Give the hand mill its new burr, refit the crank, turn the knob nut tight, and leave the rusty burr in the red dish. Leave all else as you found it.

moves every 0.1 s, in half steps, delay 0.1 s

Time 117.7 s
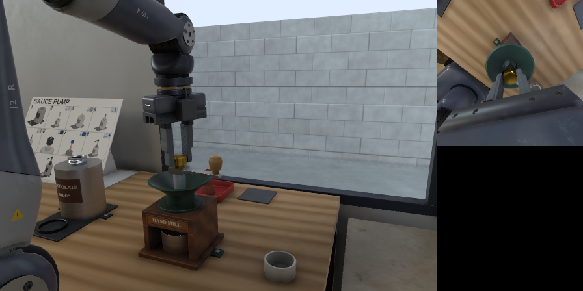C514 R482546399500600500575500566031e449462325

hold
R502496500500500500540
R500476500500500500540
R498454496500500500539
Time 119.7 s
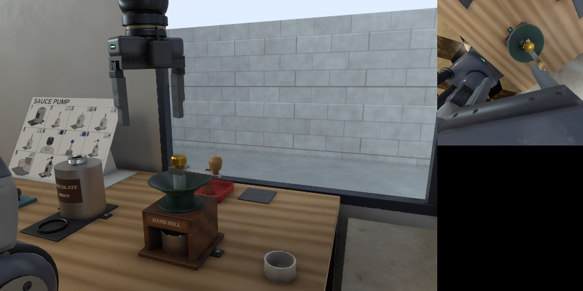C514 R474522383500600500576500566090e440462306

hold
hold
hold
hold
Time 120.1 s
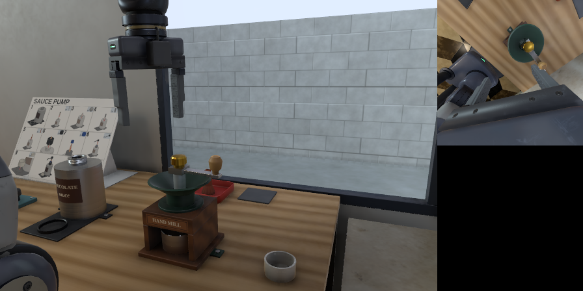C514 R474522383500600500576500566090e440462306

done
